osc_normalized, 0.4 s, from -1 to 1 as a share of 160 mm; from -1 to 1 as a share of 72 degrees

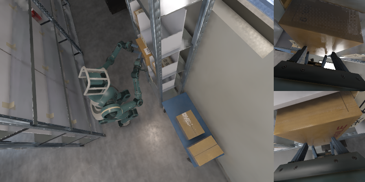R 519 163 555, 64 77 1, 1 0 -100, 79. L 520 255 554, 65 -76 0, 0 0 100, 81. Base. Camera 365 -643 1619, -2 42 -91, 91 -36 -19

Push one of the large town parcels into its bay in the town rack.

[0.135, 0.015, -0.002, -0.002, -0.001, -0.150, -0.43, 0.135, -0.014, 0.002, 0.001, 0.001, 0.147, -0.48, 0.000, 0.000, 0.000]
